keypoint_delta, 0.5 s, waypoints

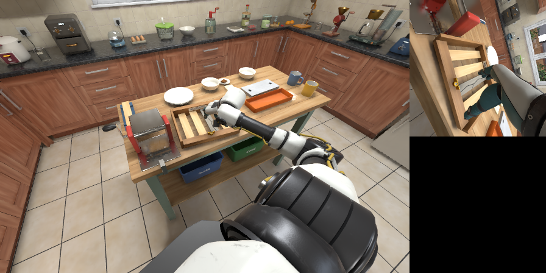R 53 518 578, 22 94 28, -82 2 58, 96, tips 15 -12 123, 21 106 124, 4 106 125, -13 107 122, -28 104 102. Base. Head -41 48. Camera 656, 0 74 67, 100 0 0

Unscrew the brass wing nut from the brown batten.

R484505497493503521476498493 B500500500 E501500
